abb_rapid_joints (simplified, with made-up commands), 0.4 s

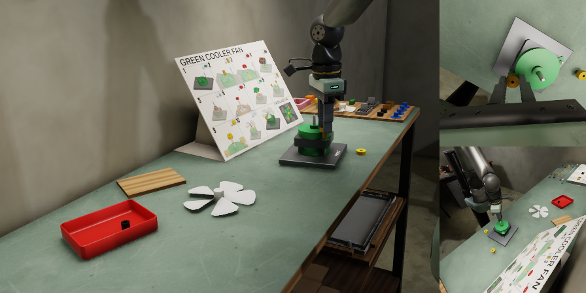R joints 34 15 19 123 -7 43 -51, 422 -120 96, 0 0 -100, 64 -77 0, 23. Torso joints 508. Base. Camera 79 846 404, 53 -78 -33, -84 -54 -7
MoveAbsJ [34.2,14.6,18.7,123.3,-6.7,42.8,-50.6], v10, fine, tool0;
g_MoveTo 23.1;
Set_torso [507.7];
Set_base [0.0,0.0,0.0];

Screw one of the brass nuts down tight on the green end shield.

MoveAbsJ [25.6,14.1,9.2,123.4,-3.4,42.5,-3.5], v100, fine, tool0;
g_MoveTo 0.3;
Set_base [0.0,-0.2,0.0];
